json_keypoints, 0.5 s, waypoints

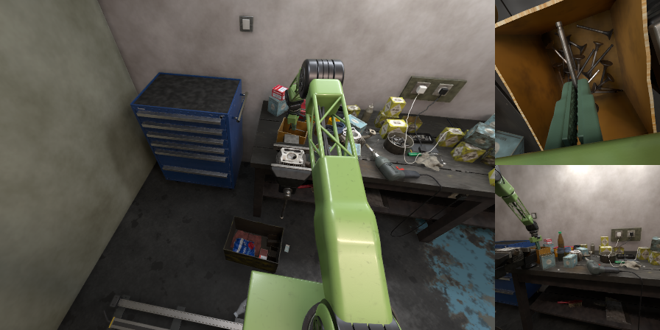R 1094 93 119, 5 -15 -99, -96 25 -9, 5. Base. Camera 16 208 995, 64 11 -76, 17 -99 0
{"arm": {"points": [1088.3, 111.1, 237.2, 1106.0, 89.4, 119.9, 1082.3, 95.6, 117.7]}, "base": [0.0, 0.0, 0.000]}

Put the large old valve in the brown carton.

{"arm": {"points": [1097.7, 113.9, 156.4, 1101.8, 90.9, 38.3, 1082.4, 96.0, 38.3]}, "base": [0.0, 0.4, 0.000]}
